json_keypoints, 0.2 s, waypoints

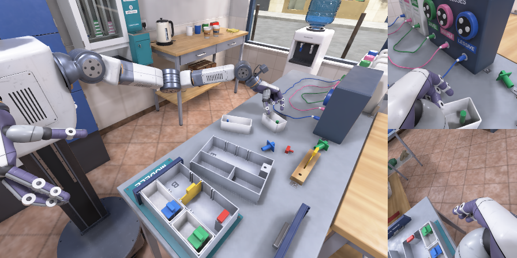R 433 44 1171, 40 73 -56, 67 -65 -36, 96, tips 15 -12 123, 21 106 124, 4 106 125, -13 107 122, -28 104 102. L 507 781 974, 55 -21 -81, -36 -93 -1, 40, tips 15 -9 125, 15 -84 126, 6 -44 75, -10 -40 66, -21 -39 60. Base. Camera 744 37 1424, -55 56 -62, 71 70 -1
{"right": {"points": [385.9, -42.9, 1238.2, 394.3, 81.7, 1191.8, 472.3, 6.8, 1149.7], "thumb": [14.9, -12.0, 123.1], "index": [21.1, 105.6, 124.2], "middle": [3.9, 106.3, 125.3], "ring": [-12.6, 106.7, 121.6], "little": [-28.2, 104.4, 102.2]}, "left": {"points": [440.8, 806.1, 1071.2, 496.2, 753.1, 974.1, 518.0, 809.0, 974.5], "thumb": [15.4, -9.0, 124.7], "index": [15.4, -84.3, 125.5], "middle": [6.3, -43.6, 74.7], "ring": [-10.0, -40.0, 66.0], "little": [-21.5, -39.1, 59.9]}, "base": [0.0, 0.0, 0.000]}

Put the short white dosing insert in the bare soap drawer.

{"right": {"points": [385.6, -43.3, 1238.3, 393.8, 81.3, 1192.0, 471.9, 6.6, 1149.9]}, "left": {"points": [444.3, 814.9, 1061.5, 499.3, 761.6, 964.3, 520.8, 817.4, 964.3], "thumb": [15.3, -8.6, 124.0], "index": [15.4, -85.1, 124.9], "middle": [6.0, -43.5, 74.2], "ring": [-10.0, -40.0, 65.7], "little": [-21.6, -39.2, 59.4]}, "base": [0.0, 0.7, 0.000]}
